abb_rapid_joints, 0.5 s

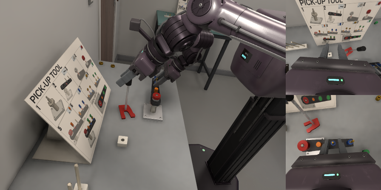R joints 118 19 -127 125 -66 -26 20, 471 -103 108, 58 -9 -81, -14 -99 1, 29. L joints 115 41 -102 93 -62 -2 -56, 649 142 282, 57 -21 -80, -35 -94 0, 30. Torso joints 740. Base. Camera 684 591 584, -18 -77 -62, -98 11 14
T_ROB_R: MoveAbsJ [118.0,18.5,-126.5,124.6,-65.7,-26.1,20.1], vmax, fine, tool0;
T_ROB_R: g_MoveTo 29.3;
T_ROB_L: MoveAbsJ [114.5,41.2,-101.7,92.9,-62.0,-1.7,-56.4], vmax, fine, tool0;
T_ROB_L: g_MoveTo 29.6;
Set_torso [739.7];
Set_base [0.0,0.0,0.0];

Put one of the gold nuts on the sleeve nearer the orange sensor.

T_ROB_R: MoveAbsJ [122.0,22.7,-124.2,125.3,-66.5,-21.1,16.4], vmax, fine, tool0;
T_ROB_L: MoveAbsJ [114.5,41.2,-101.7,92.8,-62.0,-1.7,-56.4], vmax, fine, tool0;
Set_base [-0.1,0.1,0.0];
